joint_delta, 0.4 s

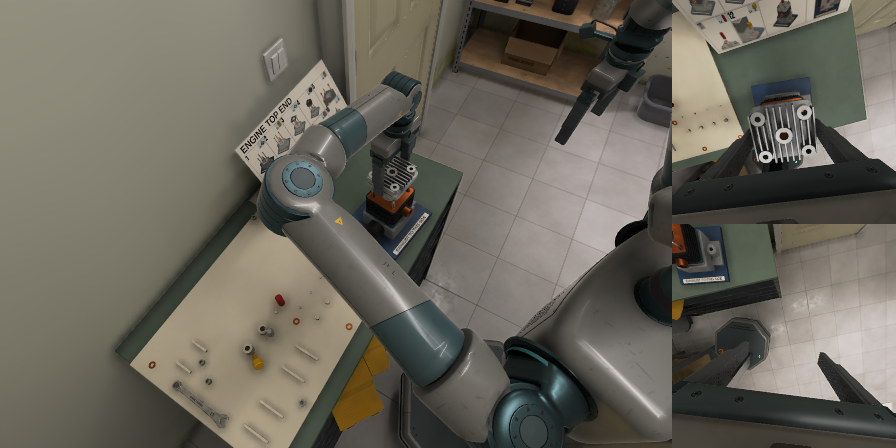R joints 159 -16 130 133 35 50 109, 353 -402 327, 0 0 -100, 0 -100 0, 128. L joints 110 10 -105 92 -70 79 89, 584 -32 221, 0 0 -100, 21 -98 0, 104. Torso joints 742. Base. Camera 168 412 988, 44 -27 -86, -62 -78 -6

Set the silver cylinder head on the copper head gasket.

R501501500501500500499500 L491496495504491491507490 B500500500
